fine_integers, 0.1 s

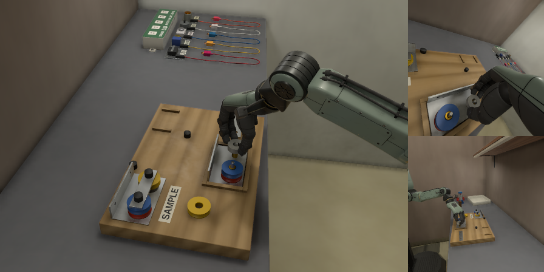R 492 -269 83, 1 1 -100, 51 -86 -1, 32, tips 19 29 149, 31 80 150, 9 82 150, -14 52 68. Base. Camera 543 410 633, 3 -78 -62, -100 -6 3
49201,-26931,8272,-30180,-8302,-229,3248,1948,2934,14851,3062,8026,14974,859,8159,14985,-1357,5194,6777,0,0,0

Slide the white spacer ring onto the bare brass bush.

49208,-26938,8022,-30181,-8303,-230,1766,1966,3824,14674,3068,7734,14929,839,7578,14814,-1355,5116,6777,-6,0,-1
